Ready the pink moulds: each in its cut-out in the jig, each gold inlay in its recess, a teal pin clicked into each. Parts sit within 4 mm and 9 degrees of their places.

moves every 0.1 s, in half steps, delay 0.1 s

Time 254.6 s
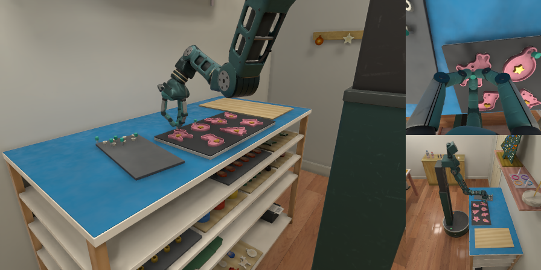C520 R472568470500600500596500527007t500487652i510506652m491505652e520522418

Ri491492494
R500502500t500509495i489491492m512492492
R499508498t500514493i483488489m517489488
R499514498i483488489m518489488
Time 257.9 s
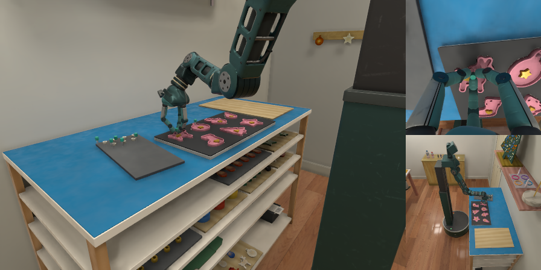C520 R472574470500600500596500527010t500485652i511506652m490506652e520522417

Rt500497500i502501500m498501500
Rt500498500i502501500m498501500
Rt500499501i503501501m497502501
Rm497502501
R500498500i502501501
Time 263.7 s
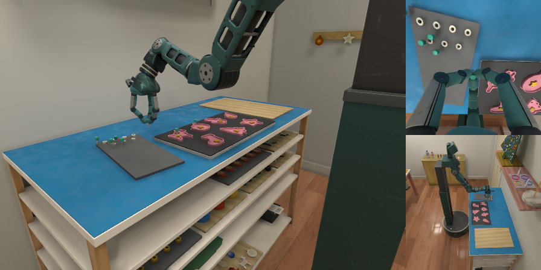C520 R453562461499600500593500537007t500487651i510506652m490506652e511519418

R625500502499506498500
R625502502499506498500
R622502501499506498500
R620502501499506498500
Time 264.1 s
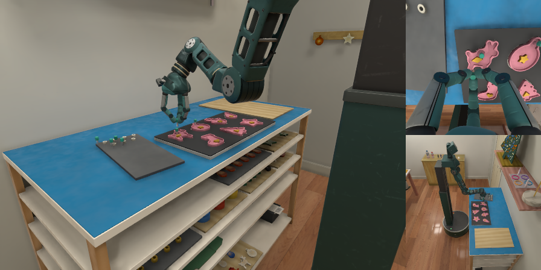C520 R480562461499600500595501533007t500487651i510506652m490506652e525525411

R602502502499506498500
R582506502500504497500
R552518502500502497500
R527528502
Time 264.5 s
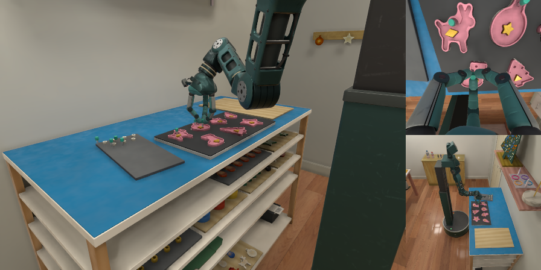C520 R498563461499600500596500530007t500487651i510506652m490506652e532528407

R510528500
R503522500
Ri492494495m509494495
R500502500i492494495m508494495
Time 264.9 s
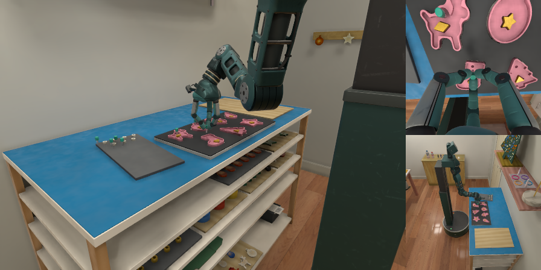C520 R500568461500600500596500530007t500487651i510506652m490506652e533528405

Ri492494495m508493495
Ri492494495m508493495
Ri492494495m508493495
Ri492493495m508493495
Ri492493495m508493495
Ri492493495m508493495
Ri492493495m508493495
Ri492493495m508493495
R500502500t500509495i490492493m510492493
R500508500t500513493i485489489m515489489
R499514498i484489489m516489489
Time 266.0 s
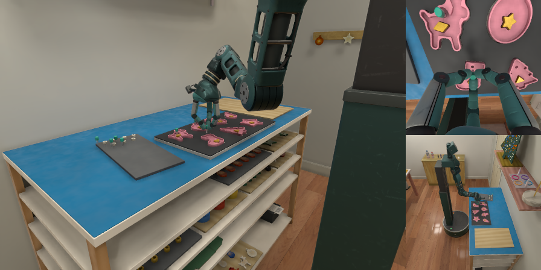C520 R500569461500600500596500530006t500488651i510506651m490505651e533528405

R499518498t500513493i484489489m516489489
R500518500i484489489m516489489
R500514500i484489489m516489489
R500508500i484489489m516489489
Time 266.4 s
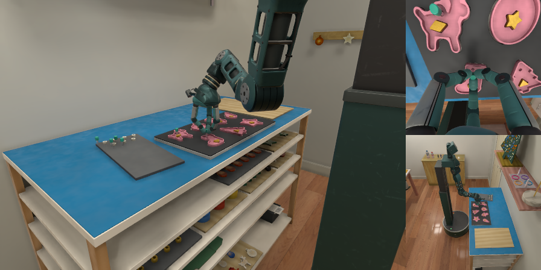C520 R499572461500600500596500530006t500488651i509505651m491505651e533528404

R500504500i484489489m516489489
R500504500i484489489m516488489
R500508500i485489489m516488489
R500510500i485489489m516488489
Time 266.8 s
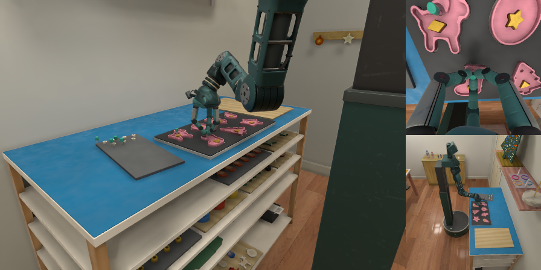C520 R499573461500600500596500530006t500488651i509505651m491505651e533528404

R500510500i485489490m516488489
R500514500i485489490m516488489
R500516500i485489490m515488489
R500518500i485489490m515488489
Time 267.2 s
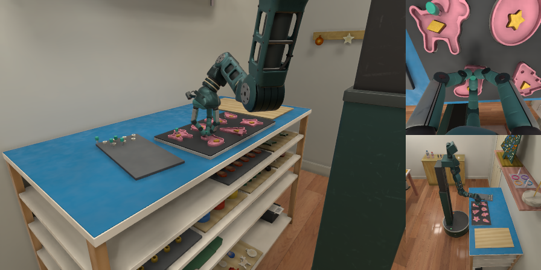C520 R499574461500600500595500530006t500488651i509505651m491505651e533528404

R500518500i485489490m515488490
R500516500i483490489m517490489
R500508500
R500502500
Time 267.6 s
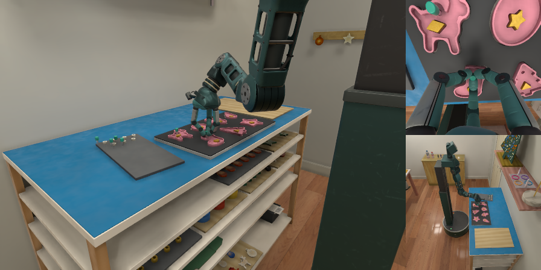C520 R499574461500600500596500530006t500488651i509505651m491505651e533528404

R500498500
R500496500
hold
hold
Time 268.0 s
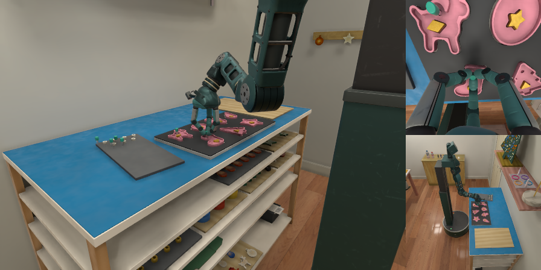C520 R499573461500600500596500530006t500488651i509505651m491505651e533528404

hold
R500500500
R500502500t500510495i487492492m513492492
Rt500503499i495497498m505497498
R500502500t500499500i501500500m499500500
Rt500499500
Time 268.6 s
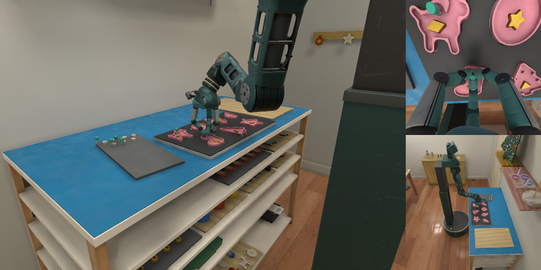C520 R499573461500600500596500530008t500487652i510506652m490506652e533528404

Rt500498499i501501499m499501499
Rt500498500i502501500m498501500
Rt500498500m498501500
Rt500499500i501501500
Ri502501500m498501500
Rt500499501i503502501m498501501
Rt500498501m498501501
R500498500m498501501
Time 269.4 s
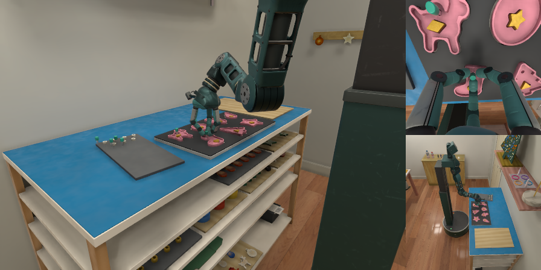C520 R499574461500600500596500530017t500483652i515508652m486508652e533528404

R500496500
R500488500
R500478500
R497462500
